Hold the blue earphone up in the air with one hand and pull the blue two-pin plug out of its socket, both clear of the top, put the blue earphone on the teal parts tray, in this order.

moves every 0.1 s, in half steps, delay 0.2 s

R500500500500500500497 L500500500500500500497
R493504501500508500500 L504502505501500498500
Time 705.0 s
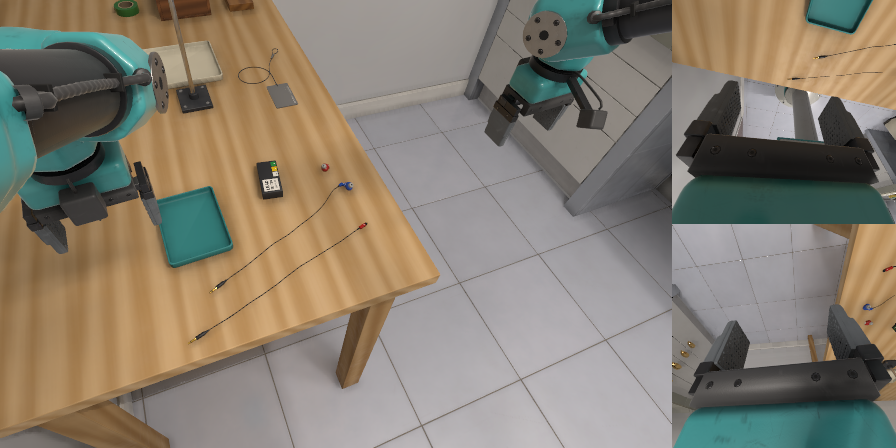C554 R584605383499600500410499457094 L439604326500600500590500543094

R480510503500520500483 L510506512501502494483
R459520506500538500500 L519512523505504487500
R439530509500558500483 L530516533506508480481
R425536511500572500500 L540522545506510474500
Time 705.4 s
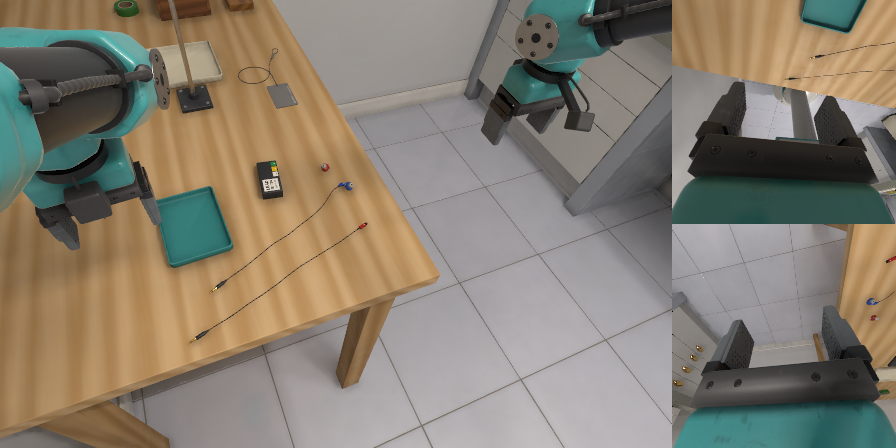C554 R581606383499600500405499468078 L441605328504600500591497542077

R416540511500582500481 L550528555507510468476
R411542511501586498500 L556530562509512464500
R411544511501586498481 L558530566510514463476
R411544511502586501500 L559532564511512461500
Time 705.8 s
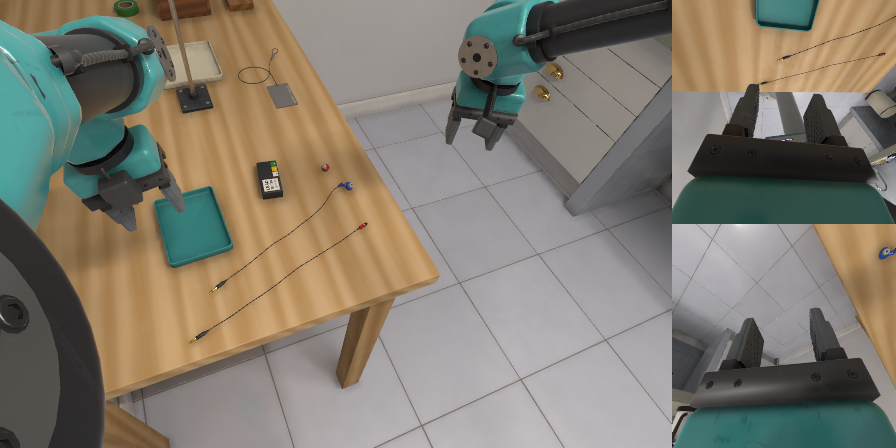C554 R561616386500600500405500532047 L452611341528596506590472533045

R413542512502586501495 L559532564511512461486
R412542514502586501500 L558530566511514461500
R413542512502586501500 L558528566511514461500
R411542511502586501500 L556528562510512463500
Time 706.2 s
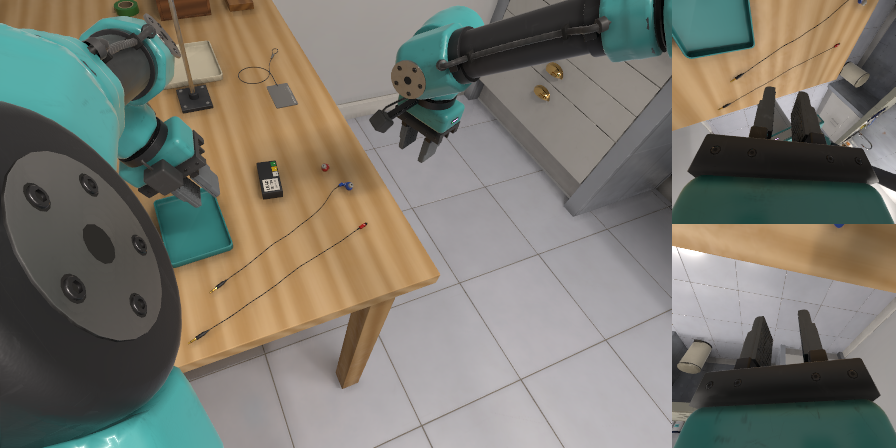C554 R542626388500600500445500583033 L465617355555583509581445521022

R413542512500584500500 L555528560509512464500
R423548510500574500500 L549526554508510466500
R446552508502554501500 L539518542507508472500
R466548505502534501500 L527514532506506480500
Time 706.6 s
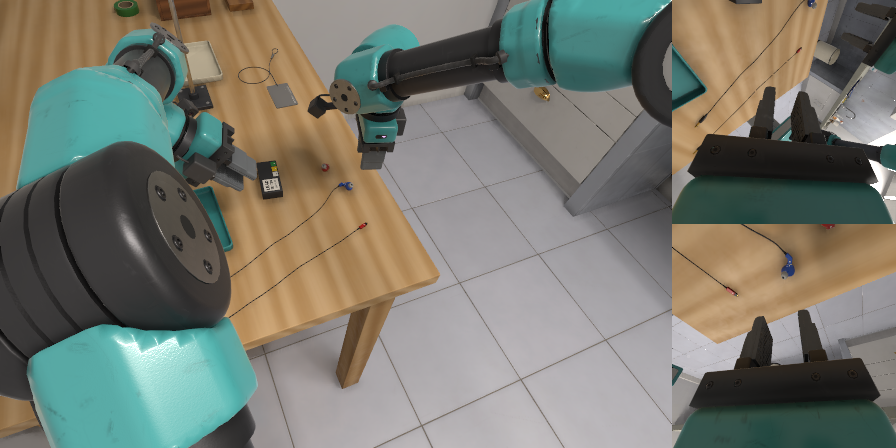C554 R525634391500600499498501600033 L476623367574567508566426511022

R488538501 L517510520505504487500
R497526501 L510506512
R500510500500500500500
hold
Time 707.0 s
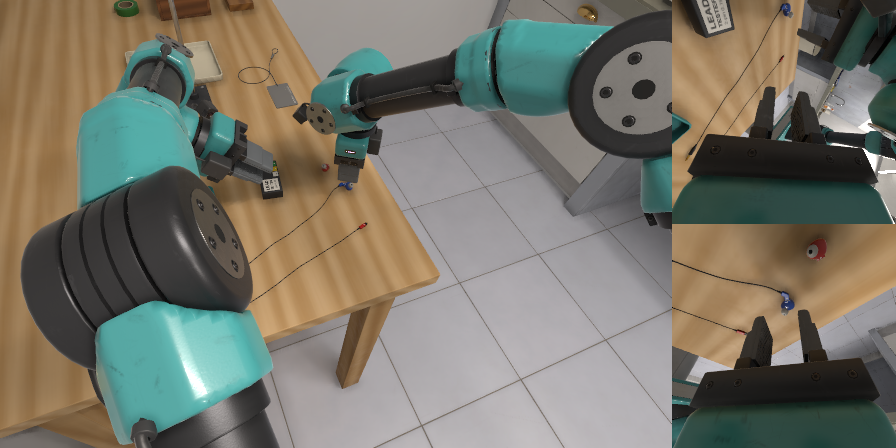C554 R519644391500600500519500598033 L481625373582556507556417505022

hold
R503502499
R511508501
R517514502
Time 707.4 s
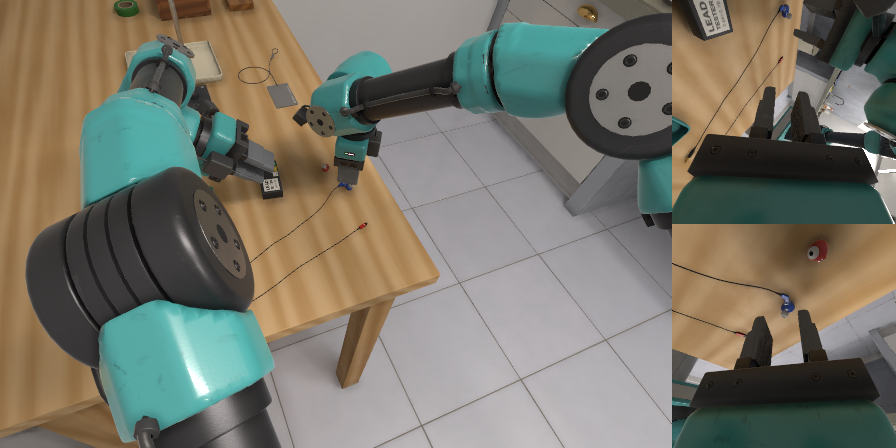C554 R519644391500600500519500598033 L481625374582556508556417505022

R519522503
R517528502
R511532501
R504530502
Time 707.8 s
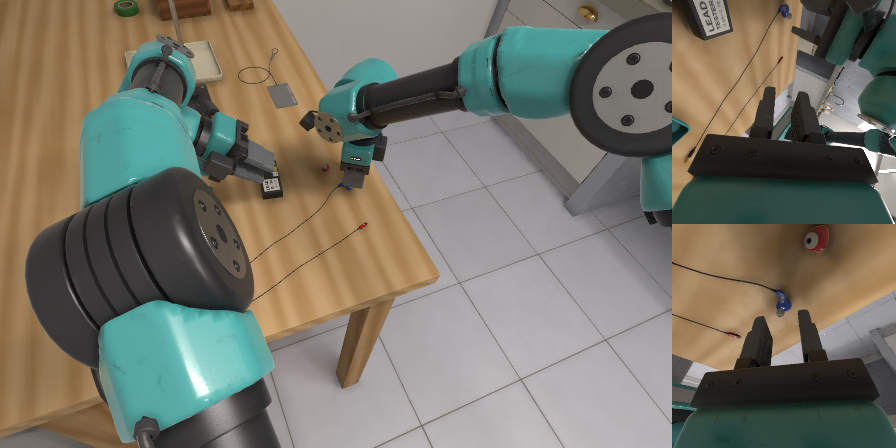C554 R523649392500600500519500598033 L481625374582556508556417505022

R500526500
R500522500
R500512500
hold
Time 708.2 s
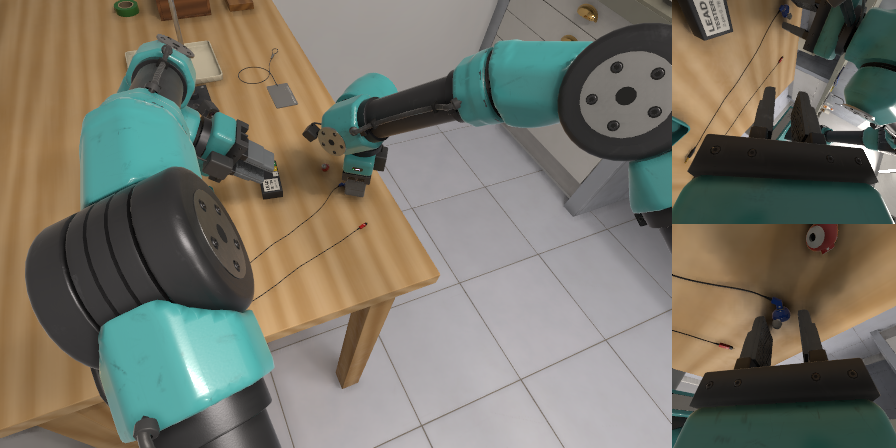C554 R523654392500600500519500598033 L481625374582556508556417505022

R500500500
R500500500500500500493
hold
R500500500500500500493
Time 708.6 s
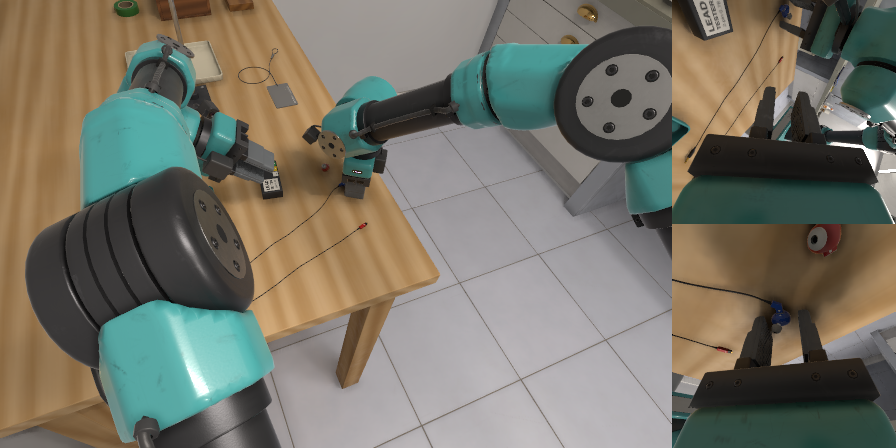C554 R523655392500600500519500598032 L481625374582556508556417505022

hold
R500500500500500500493
hold
hold
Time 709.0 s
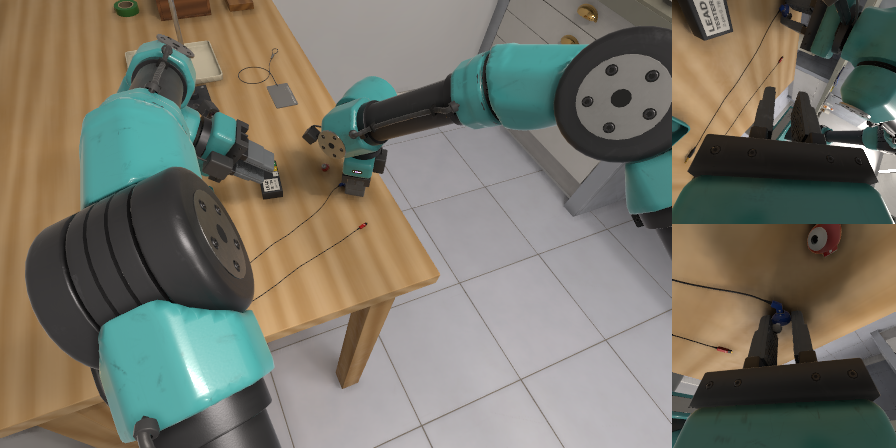C554 R523655392500600500519500598019 L481625374582556508556417505022

hold
R500500500500500500493
R500500500500500500504
hold
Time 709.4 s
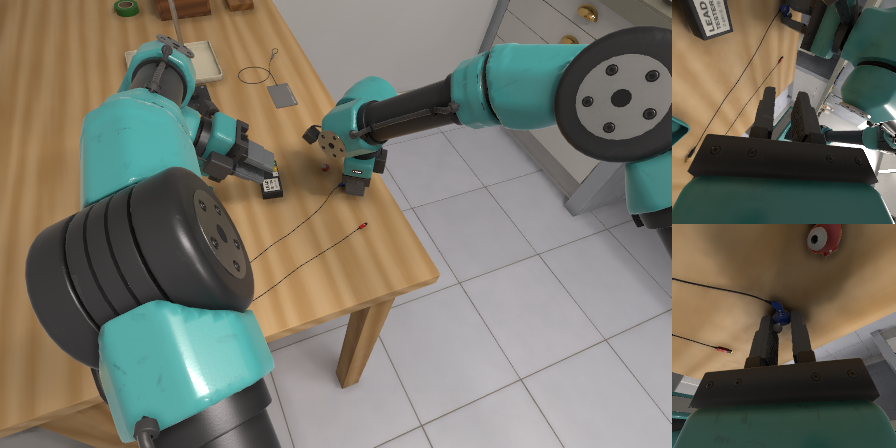C554 R523655392500600500519500598018 L481625374582556508556417505022

hold
hold
hold
R500482500 L516502508500500496500
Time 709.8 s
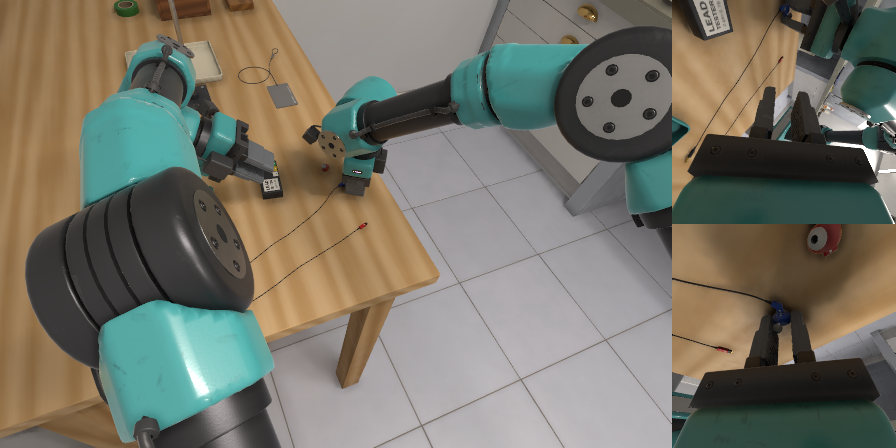C554 R523655392500600500519500598019 L481625374582556508556417505022

R498464499501498503500 L534504517501500489500
R490448493502490514500 L551506528501500485500
R480442486500480527500 L563508535502500483500
R472438479501472538500 L571510536502500483500
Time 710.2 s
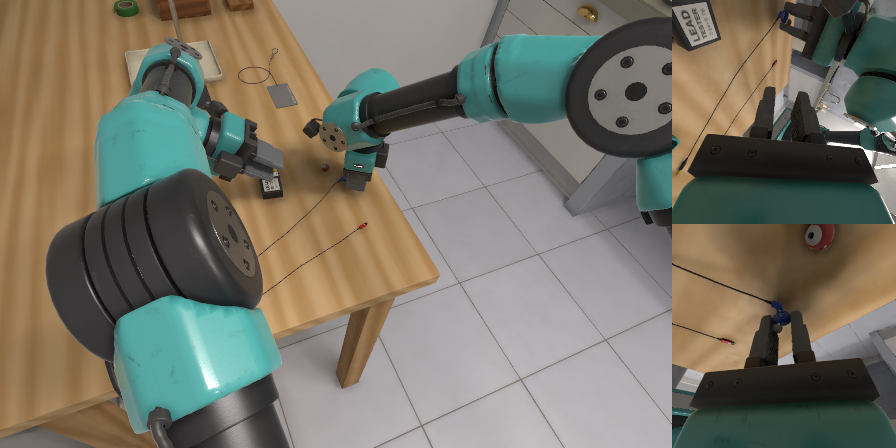C554 R523650391498600500517500599019 L486626376585552508552414505022

R467442476501468546500 L565508535502500483500
R474456480501474537500 L551506528501500485500
R482472486499482524500 L537506519501500489500
R490486493498492513500 L518502509
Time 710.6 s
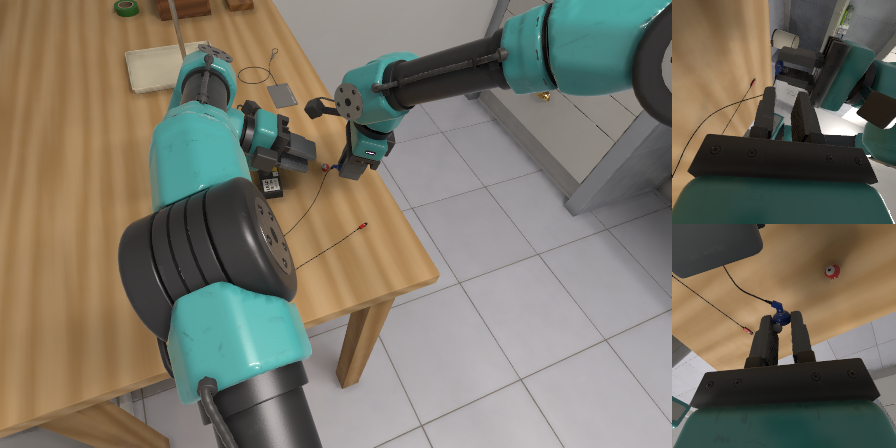C554 R516636387468595498495500600019 L502628385591540508540408504022

hold
hold
hold
L505506498
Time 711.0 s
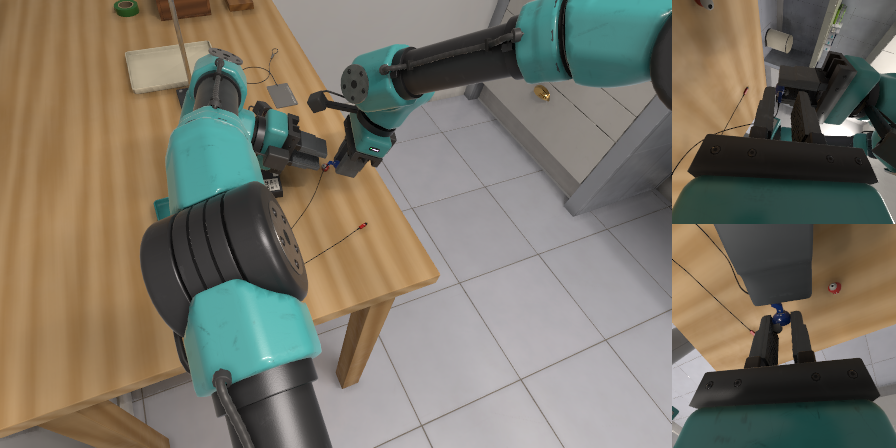C554 R515634386463593497491500600019 L504628386592538508538407503022

L512510495500500500496
L515512497
L516508499500500500495
L518508500
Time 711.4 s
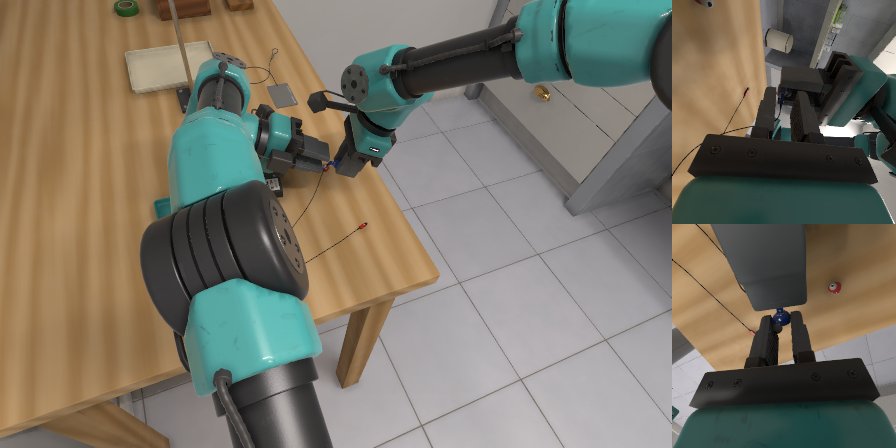C554 R515634386463593497491500600019 L506630385592538508538407503018

L515506501
hold
hold
L500500500500500500494
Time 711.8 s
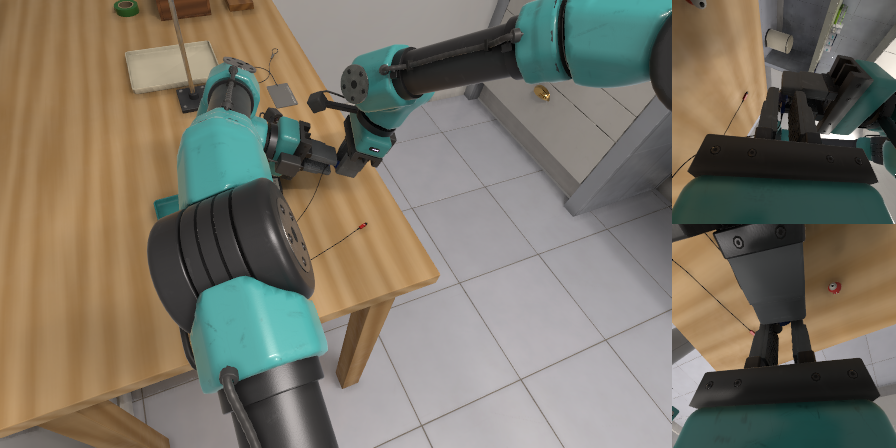C554 R515634386463593497491500600019 L509631385592538508538407503016

L500500500
L500500500501500498497
hold
L500500500500500500497
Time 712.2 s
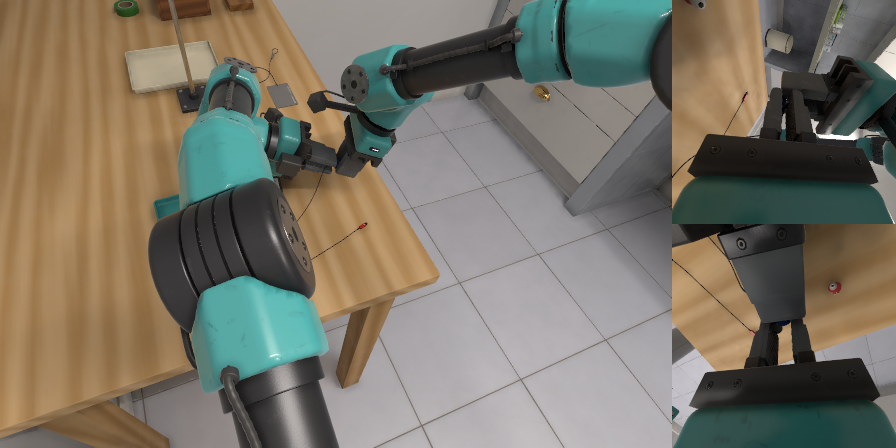C554 R515634386463593497491500600019 L509631385592538508538407503005

hold
hold
L500500500500500500504
hold
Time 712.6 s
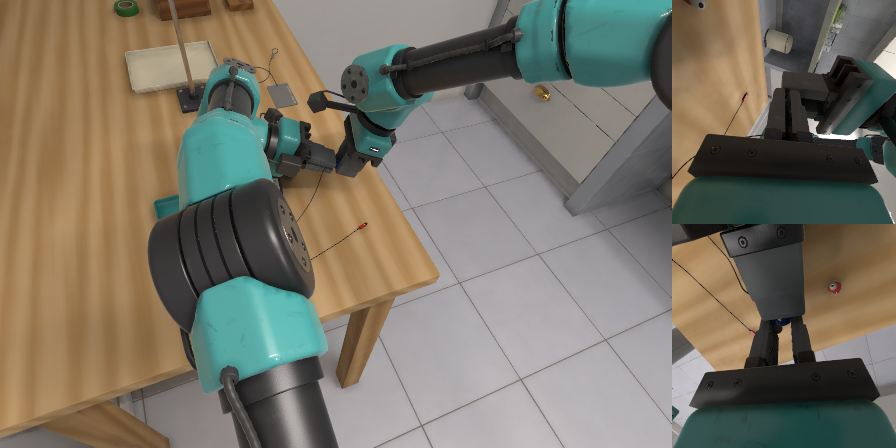C554 R515634386463593497491500600019 L509631385592537508537407503004

hold
hold
hold
L494498499
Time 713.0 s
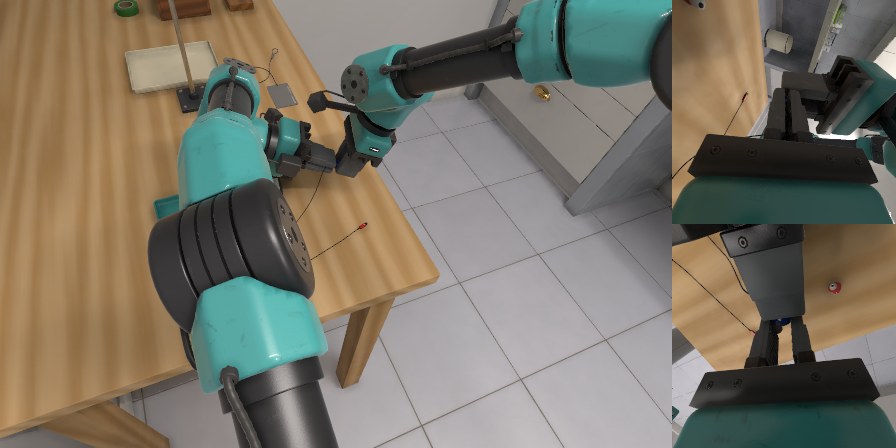C554 R515634386463593497491500600019 L509631385592537508537407503004

L489494499
L485494499
L482492500
L482492500
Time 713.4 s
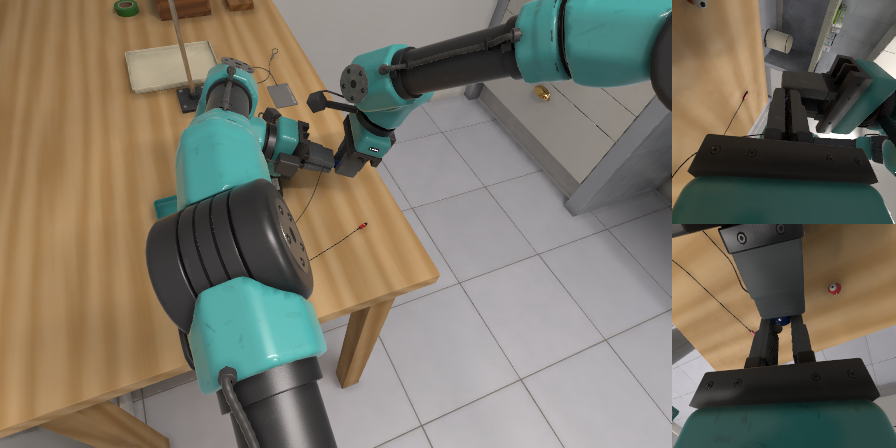C554 R515634386463593497491500600019 L508631385592537508537407503004

L485494499
L481492497
L477490497
L485494499
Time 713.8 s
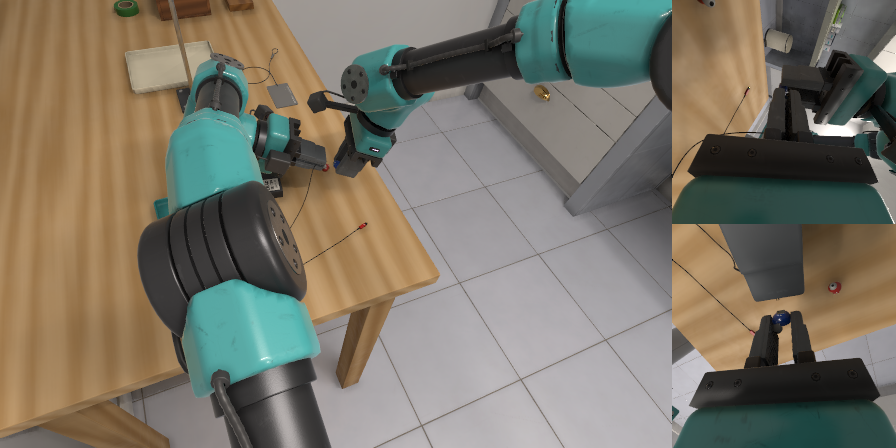C554 R515634386463593497491500600019 L503629385592537508537407503004

hold
hold
hold
hold
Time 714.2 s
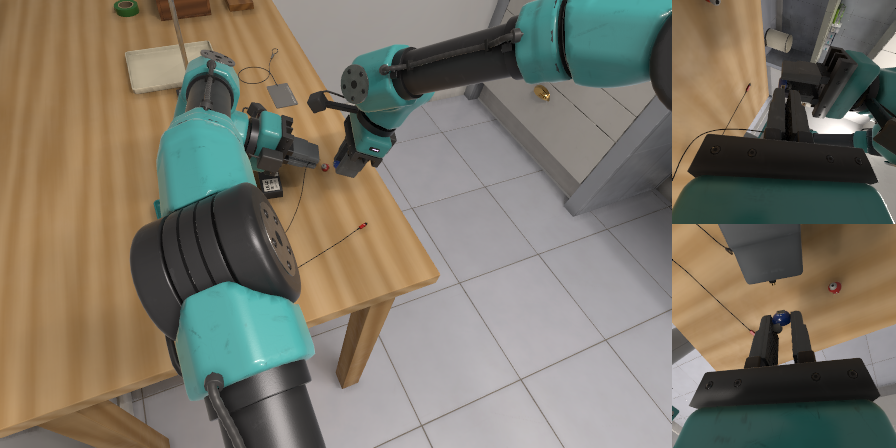C554 R515634386463593497491500600019 L502628385592537508537407503004

L496506494500502509500
L490514484499504520500
L485522472501506534500
L480534460500508547500
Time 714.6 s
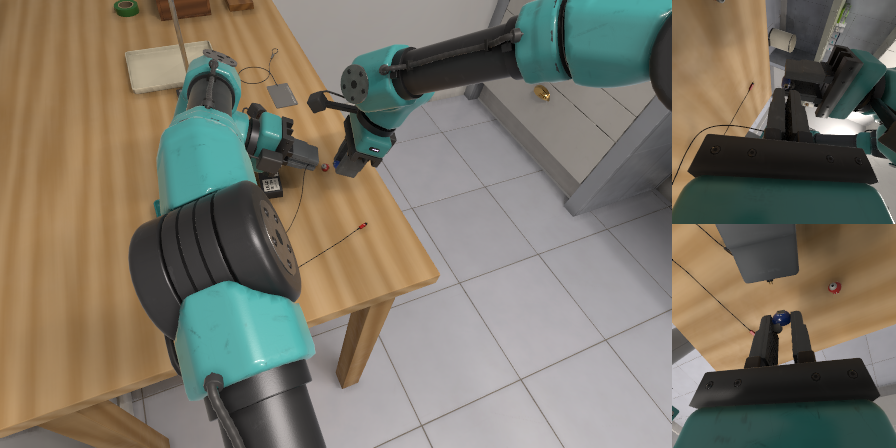C554 R515634386463593497491500600019 L501629384591541507541409503004

L476538454500510556500
L472540450499512560500
L469538451499512563500
L470538453500512561500
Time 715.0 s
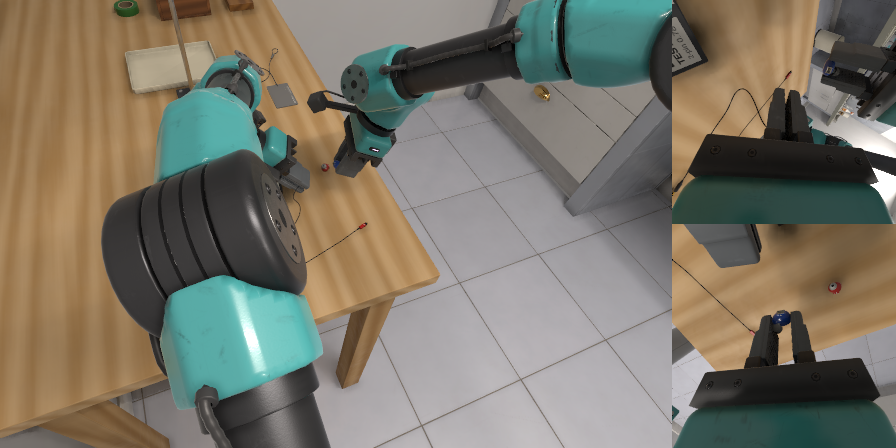C554 R515634386463593497491500600019 L495638373567574501574433498004

L478536464500510547500
L487536478500506531500
L493538487500502518500
L497538496
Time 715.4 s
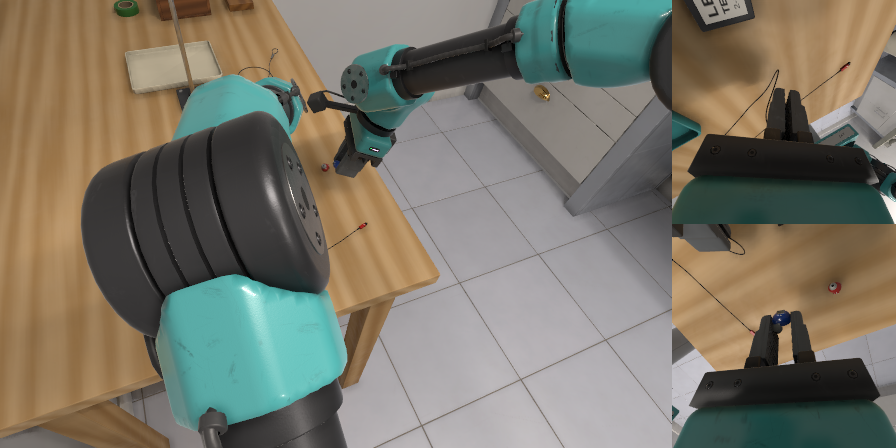C554 R515634386463593497491500600019 L491645366539592498592461493004

L500532500499500502500
L500522500
hold
L500504500500500500510
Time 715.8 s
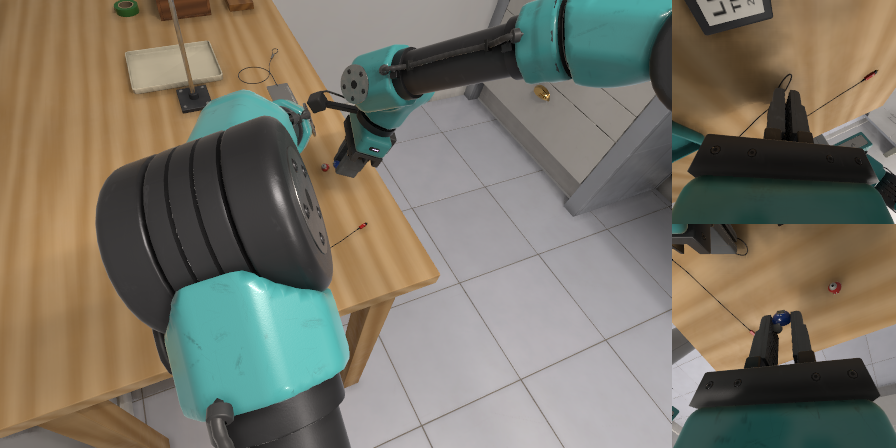C554 R515634386463593497491500600019 L490653365534594497594466492004

L500500500
hold
hold
L500498500
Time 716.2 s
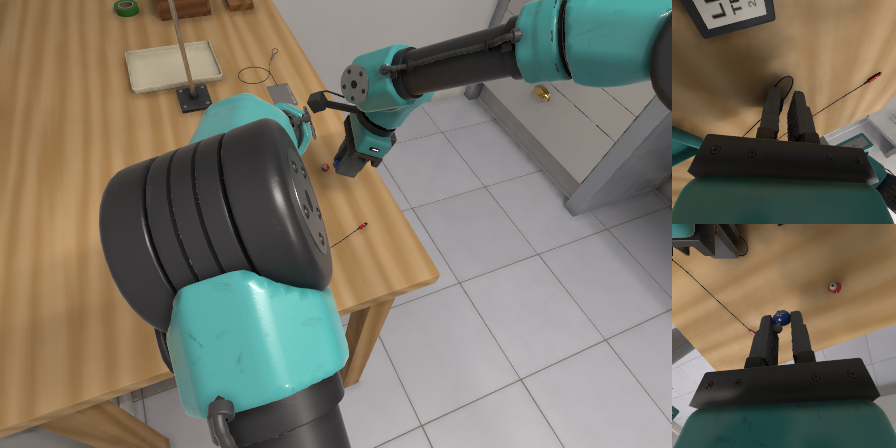C554 R515634386463593497491500600019 L490653365534594497594466492014

L496486500
L488470501
L481452502
L476442499
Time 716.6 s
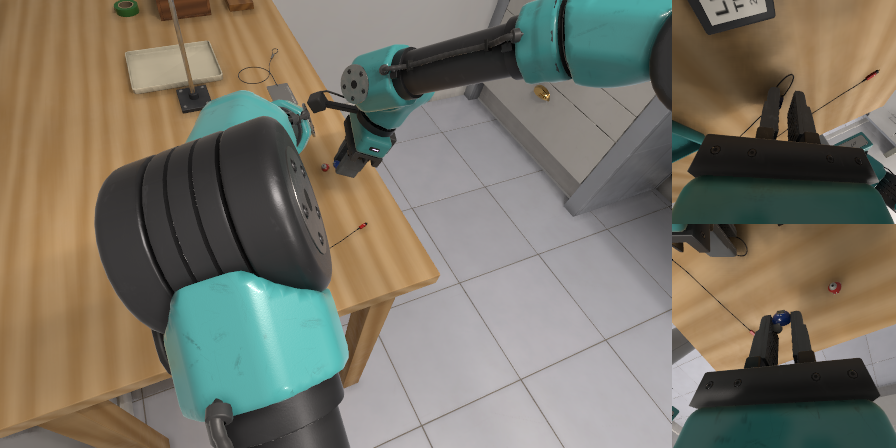C554 R515634386463593497491500600019 L489651365534594497594466492014

L466438487
R498500499 L459444470
R485502494501498498500 L447456446
R468504488501498494500 L438470428
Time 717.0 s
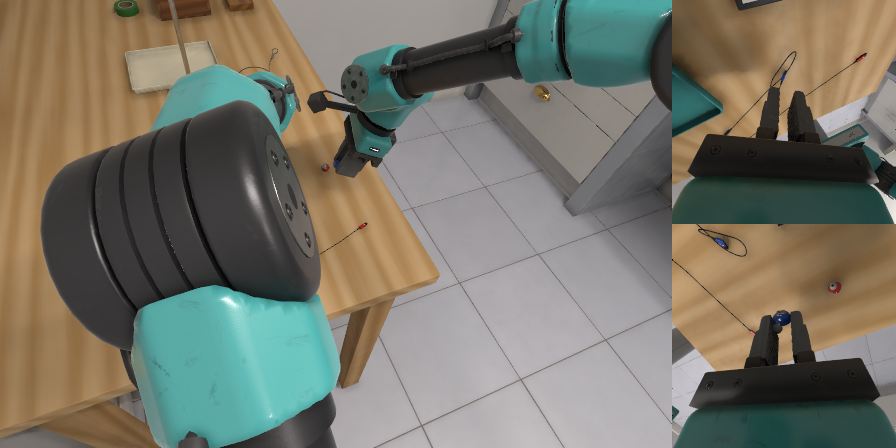C554 R515634386463593497491500600018 L482637362534594497594466492014

R444508478503498490500 L433476421
R427510472502498487500 L434478419
R414512465503496486500 L435478417
R408512464503496486500 L435478420
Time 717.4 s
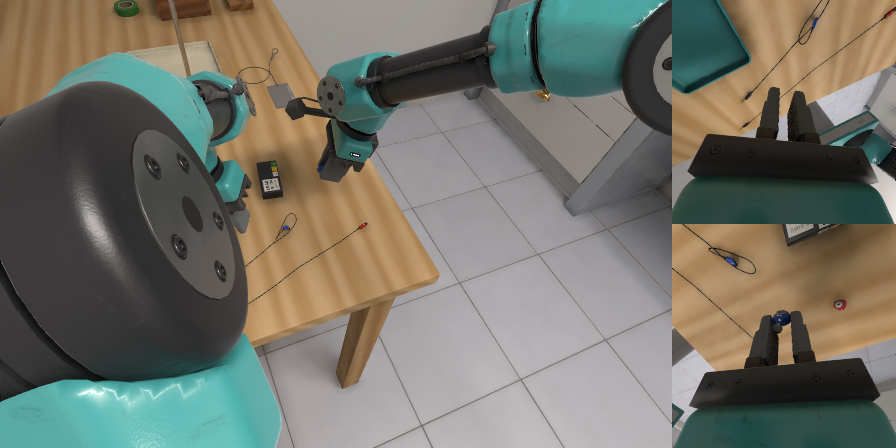C554 R503636381469595497489500599018 L468631344534594497594466492014

R406512463503498486500 L435478420
R406512463503498486500 L435478417
R405512462504496484500 L435476417
R406512463502496483500 L435478420
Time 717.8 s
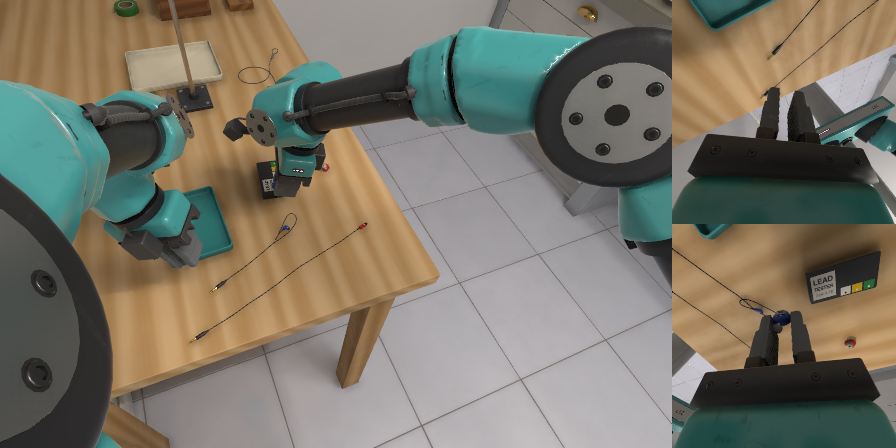C554 R483639373480598498487500599018 L453626326534594497594466492014

R408512464501498485500 L441480427
R408512464503498486500 L448482435
R416512466502496487500 L464488457
R427510472502496487500 L478494473
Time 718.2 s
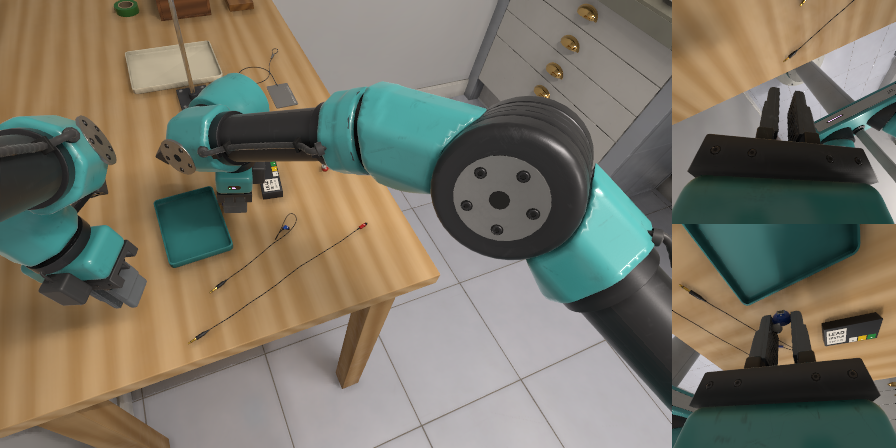C554 R465641366491600499485500599018 L442622311534594497594466492014

R445518481502498492500 L489498486
R464534486502500496500
R483544494501500498500 L500498500
R494542499
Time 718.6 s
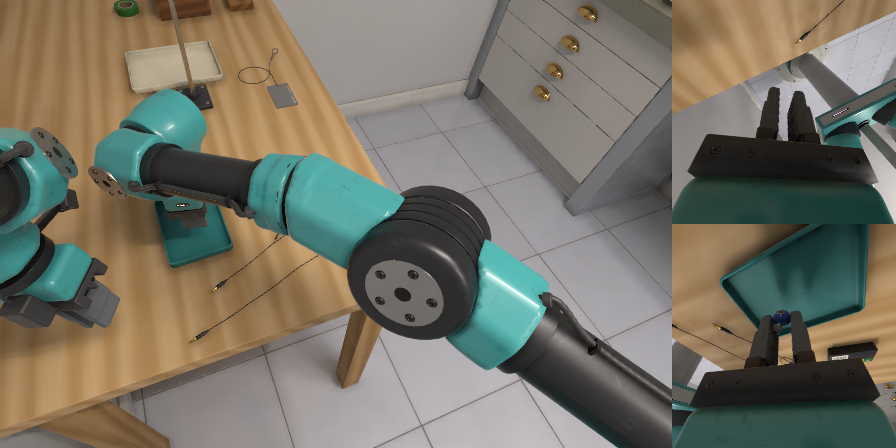C554 R450646360499600500483500598019 L437621306534594497594466492014

R499534502
R500524500500500500500
R500516500
R500508500
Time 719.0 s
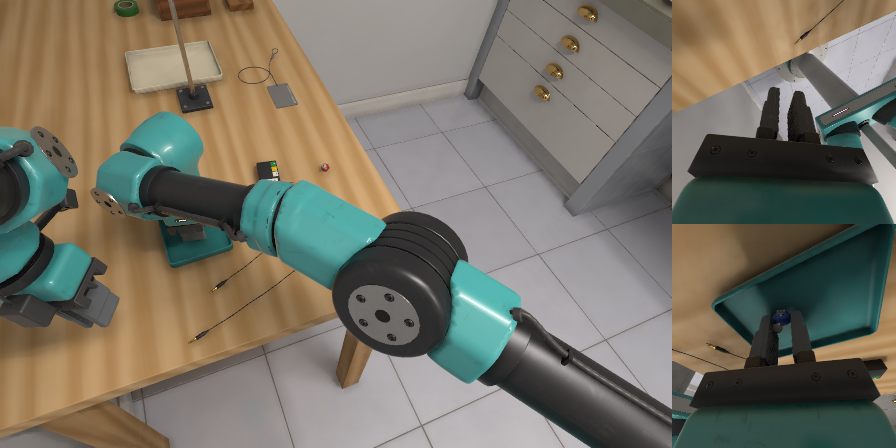C554 R449653360500600500482500598018 L437620306534594497594466492014

R500502500500500500512
hold
hold
hold
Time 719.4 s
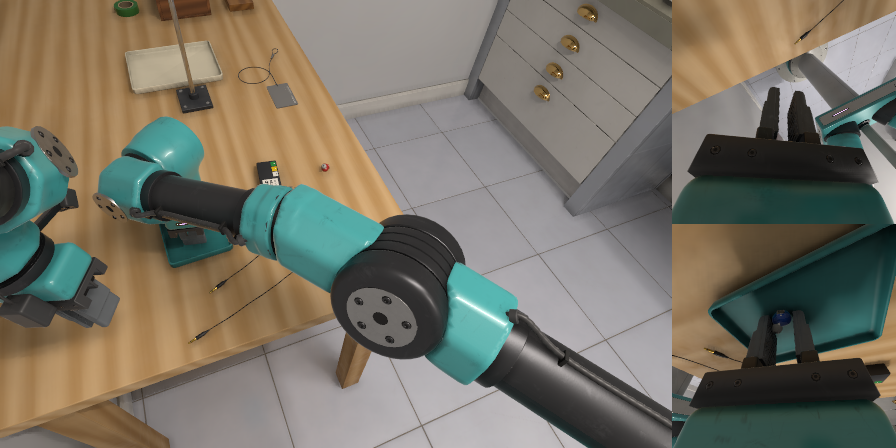C554 R449654360500600500482500598027 L437620306534594497594466492014

hold
hold
hold
R500482500
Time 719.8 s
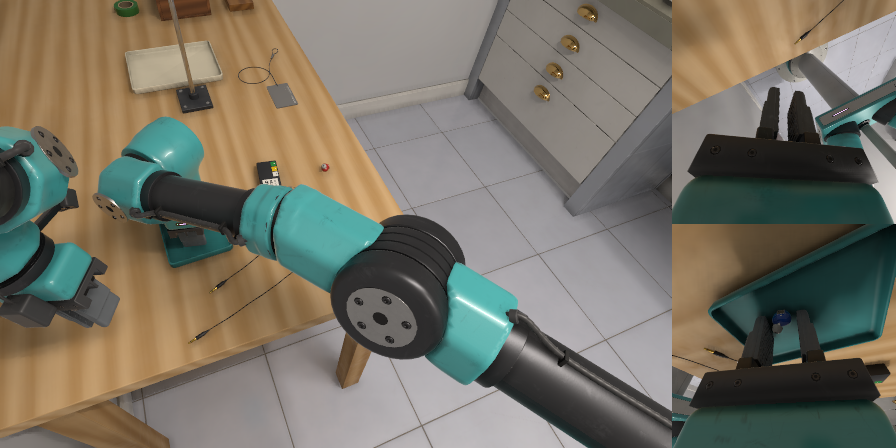C554 R449654360500600500482500598030 L437620306534594497594466492014

R503464499
R508446493
R517434489
R528422481
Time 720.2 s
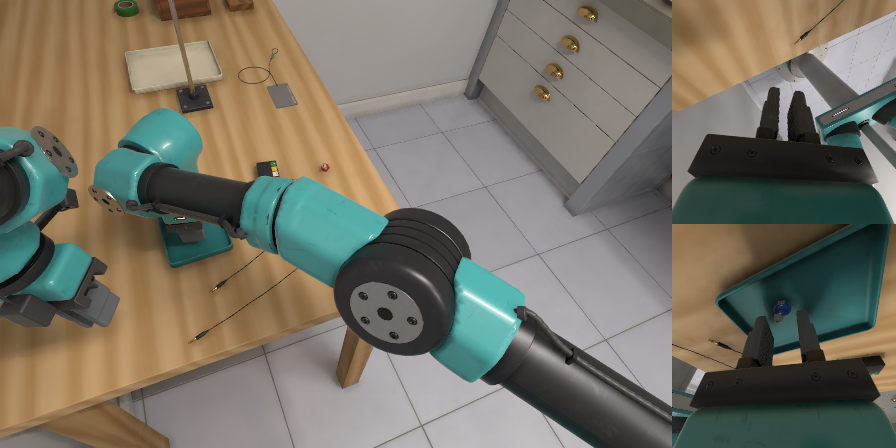C554 R450647359500600500482500598030 L437621306534594497594466492014

R533422474
R529436479
R520460488
R510482494
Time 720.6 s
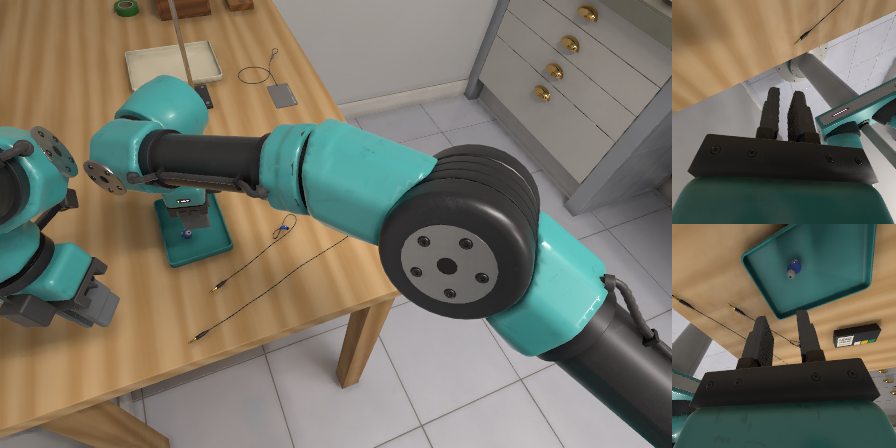C554 R456631355499600500482500598030 L437620306534594497594466492014

hold
hold
hold
hold
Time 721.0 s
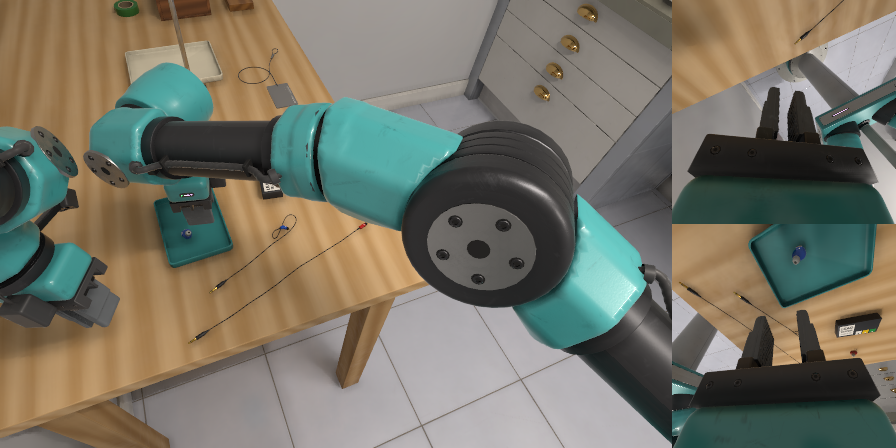C554 R457629354500600500482500598030 L437620306534594497594466492014

hold
hold
hold
hold
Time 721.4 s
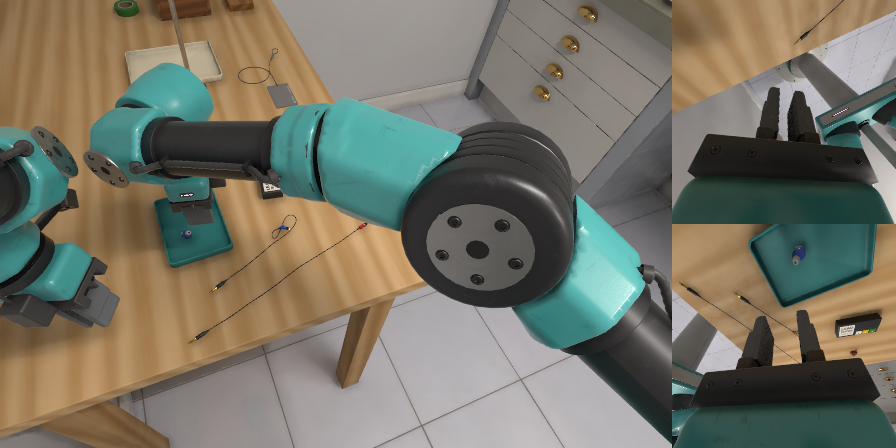C554 R457629354500600500482500598030 L437620306534594497594466492014

hold
hold
hold
hold
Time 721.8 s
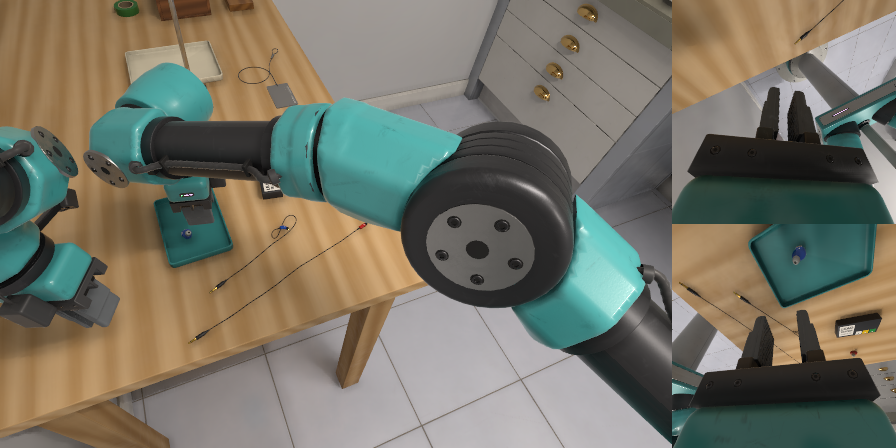C554 R457629354500600500482500598030 L437620306534594497594466492014

hold
hold
hold
hold
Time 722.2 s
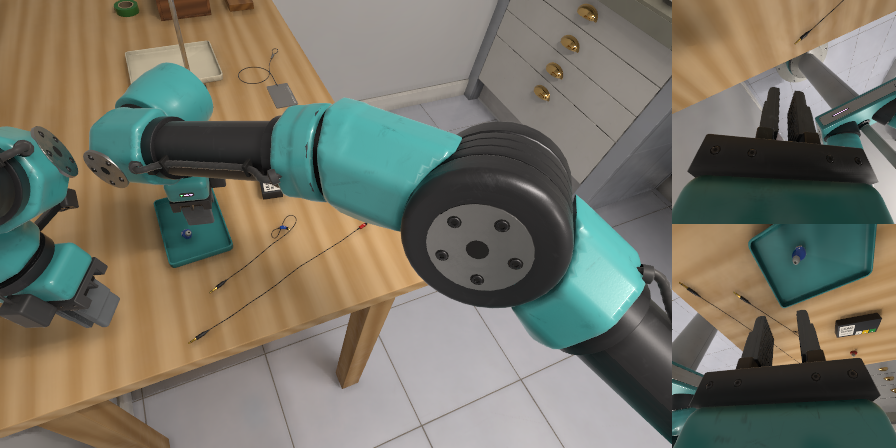C554 R457629354500600500482500598030 L437620306534594497594466492014

hold
hold
hold
hold
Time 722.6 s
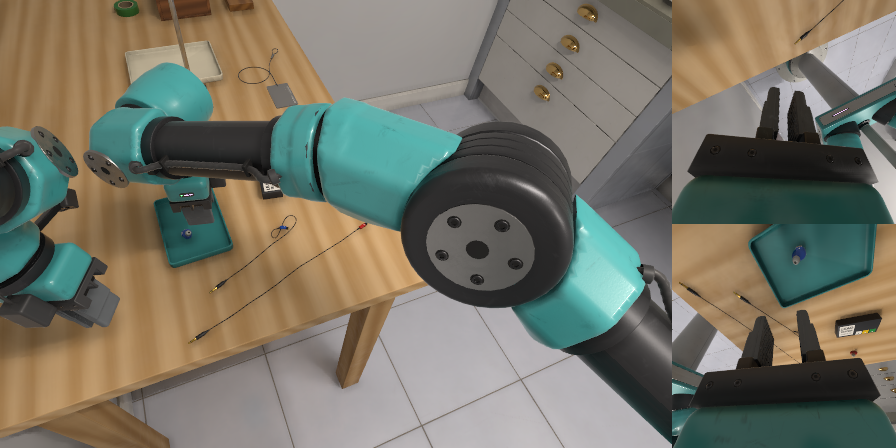C554 R457629354500600500482500598030 L437620306534594497594466492014

hold
hold
hold
hold
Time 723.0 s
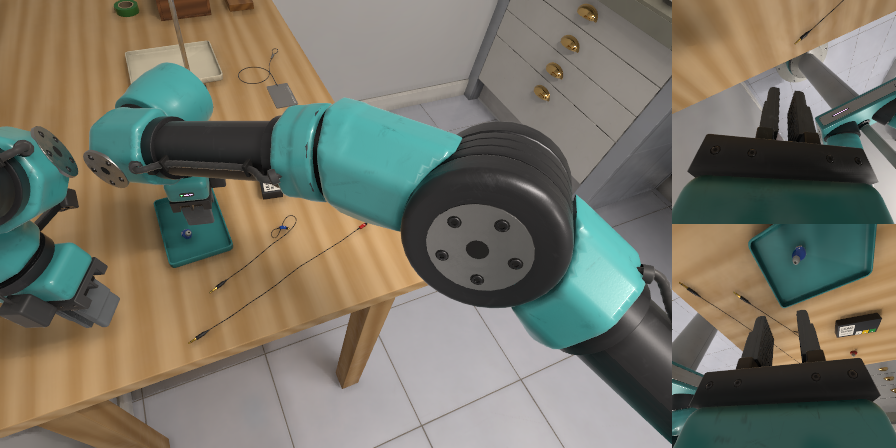C554 R457629354500600500482500598030 L437620306534594497594466492014

hold
hold
hold
hold
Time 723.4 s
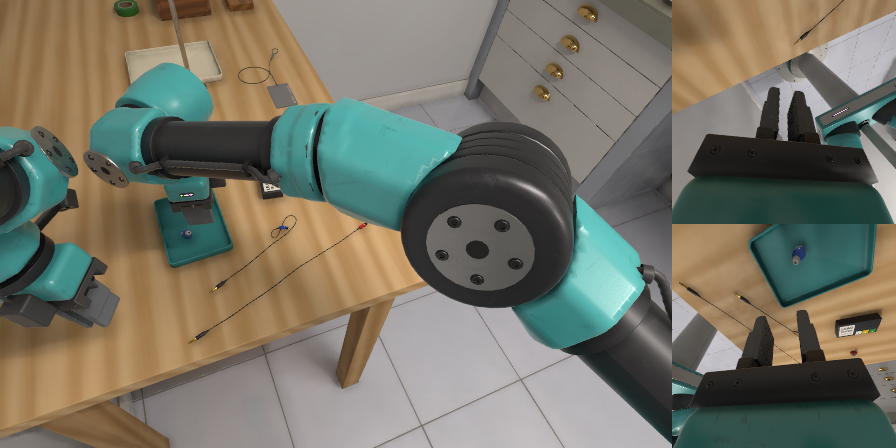C554 R457629354500600500482500598030 L437620306534594497594466492014

hold
hold
hold
hold
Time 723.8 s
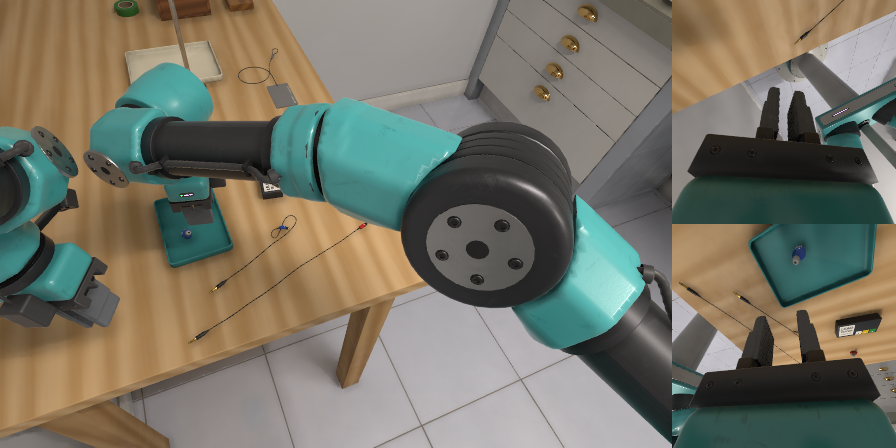C554 R457629354500600500482500598030 L437620306534594497594466492014

done
